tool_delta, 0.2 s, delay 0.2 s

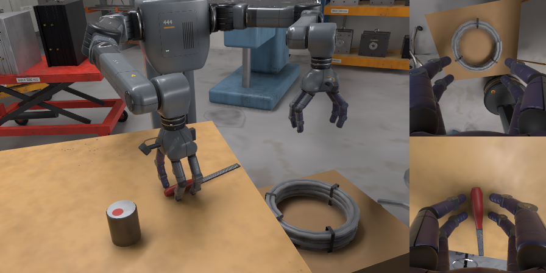R -90 538 764, 0 100 0, -55 0 84, 46, tips 22 -32 176, 22 33 176, -22 32 176, -22 -33 176. L 337 484 1006, 2 100 -7, -99 1 -17, 110, tips 22 65 176, 22 -65 176, -22 -65 176, -22 65 176. Camera 1276, -2 46 89, 100 4 0

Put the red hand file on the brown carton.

R496501501500500497470t500517500i500483500m500484500r500516500 L500500500500500500501t500500500i500500500m500500500r500501500
